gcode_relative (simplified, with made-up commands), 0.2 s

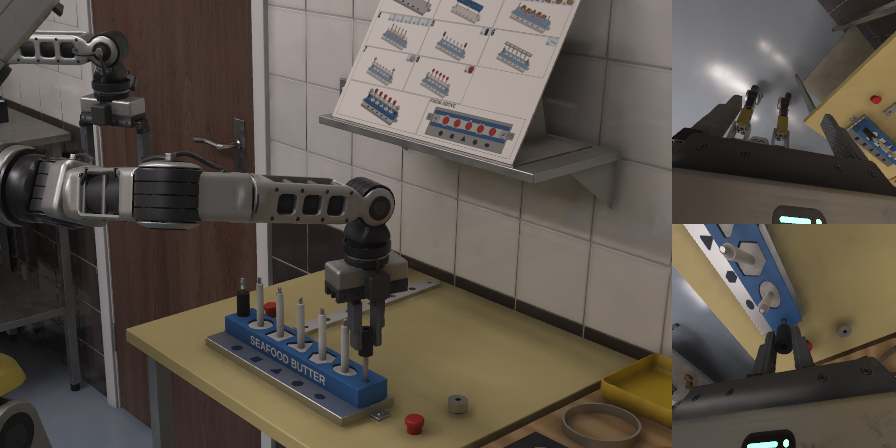R 157 -661 114, 0 0 -100, 77 -64 1, 21. L 401 -48 248, 0 0 -100, 0 -100 0, 110. Base. Camera -1106 -1205 757, 86 40 -32, 43 -90 0

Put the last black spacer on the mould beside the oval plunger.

T1 G91 G1 X0.0 Y0.0 Z-17.2 A0.0 B0.0 C0.0 S0.0
